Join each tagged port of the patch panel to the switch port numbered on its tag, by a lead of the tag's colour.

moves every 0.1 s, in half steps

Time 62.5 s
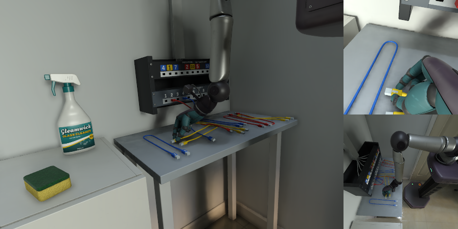C512 R504555420456586476454501589001t517535624i516558625m506544568r490540560l479540554e552426418

R507476501t499508497i501491497m500500497l500501498
R504482501m500500497r500501497l500501498
Ri501491497m500500497l500501498
Rm500501498
Rm500501498r499501499
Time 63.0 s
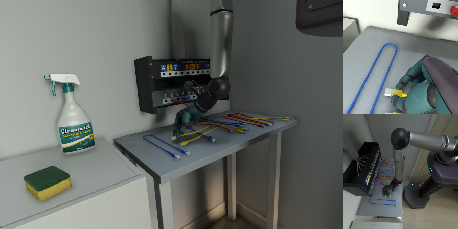C512 R504553420456586476454501589002t516534624i516559626m506545563r491541557l478542551e552423418

hold
hold
R503476500499500504500t500511497i502489497r500502499
R504452501496502507500
R507426498495512514500i502489496
R510416495493526517500e518444500
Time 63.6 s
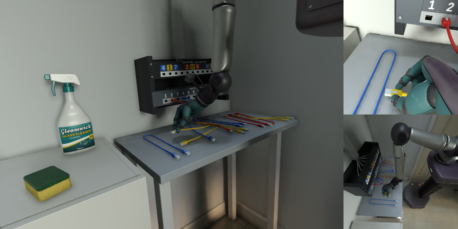C512 R504545420451584476457501590002t516534624i516558626m506545562r490543556l478542551e555419420

R511420491491542522500
R512432492493552523500
R512446492494558524500t501514495i502487495
R512452495497562524500t501516494i502485494
R510456498500564524500t502519493i503482493
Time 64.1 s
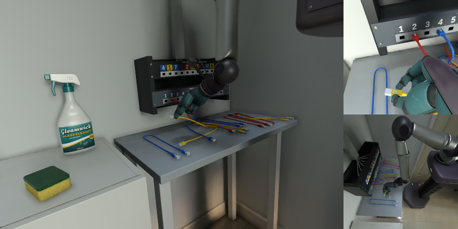C512 R505532420432573494492501600002t516535624i516559625m506545562r490543556l478542551e556413419

R510460501501566523500t502520493i503480492
R507462504504566522500t502522491i504478490
R505462507506568521500t503523491i505477490
R504460511507568517500
R502460513507570514500
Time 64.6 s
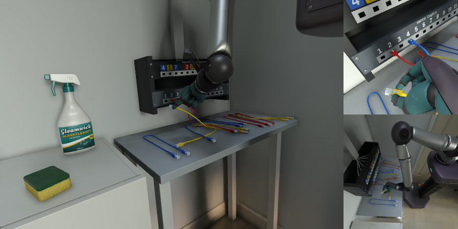C512 R506524422428563530538500593001t516535624i516558625m506545562r490543556l478542551e552416416

R501460514505570510500
R500462516503570505500
R498464520502568501500
R497468524498566496500t502521492i504479492
R497474527494560495500t501514495i502486495
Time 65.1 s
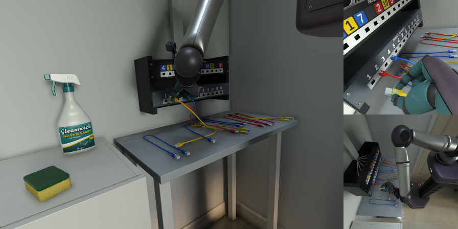C512 R506517428449561561576499565001t516536624i516559626m506545562r490543556l478542551e549418414

R496482529488554492500t501510497i502489497
R494490532484544491500i501489496
R490498536481536488500
R487506536478526489500
R484512536475516489500
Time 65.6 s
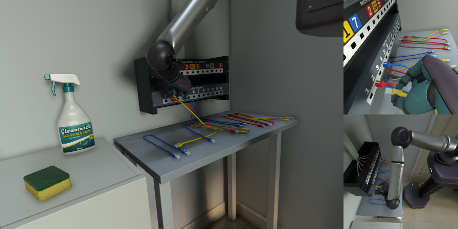C512 R504516435471571564591499542002t516535624i516559626m506545562r490543556l478542551e550420416

R482516535475508489500
R482518532475504489500
R485518529477500490500
R487516526478500491500
R493510517
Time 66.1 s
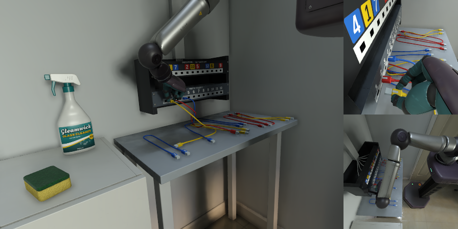C512 R501520441479582552592499540002t516535624i516559626m506545562r490543556l478542551e552423418

R496504507491500498500
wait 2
R503500500
hold
R502500501498498499500
R499500504496496499500
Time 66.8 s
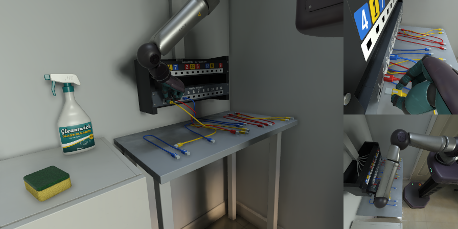C512 R500521441479584550592499540002t516535624i516559626m506545562r490543556l478542551e552424418

R498498506496496499500
R496498507
R498498506498498499500
hold
hold
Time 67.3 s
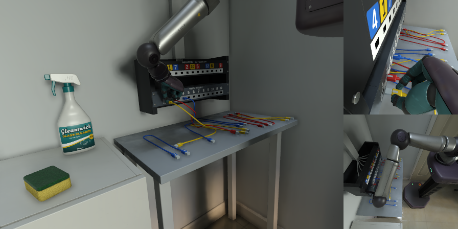C512 R499521442479585548591499542002t516535624i516559626m506545562r490543556l478542551e552424419

hold
R502498501
R500496503
R499496504
hold
R499498504
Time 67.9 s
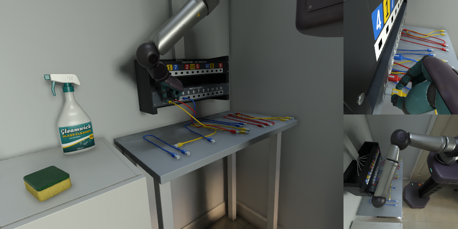C512 R499521443479585548591499542002t516535624i516559626m506545562r490543556l478542551e552424419

R499498504
hold
hold
hold
R499498504t501513496i502488496
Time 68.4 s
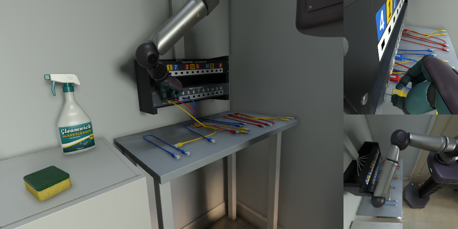C512 R498521443479585548591499542002t516535624i516559626m506545562r490543556l478542551e552425418

R496498507i502487496
R495498512
R495498512t502510497i502489497
R496498510t502503499i501496498
Rt502498500i500500499
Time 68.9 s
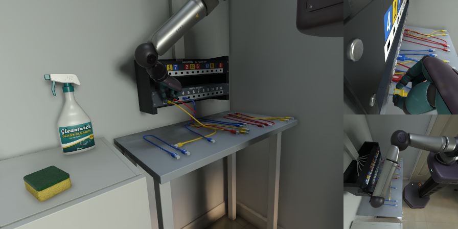C512 R497521445479585548591499542002t514536624i516560626m506545562r490543556l478542551e552425418

R500498503t502496500i500502499
R504498495t502496500i500502500
hold
R505498494t500499500
R507500492505500504500i499501500
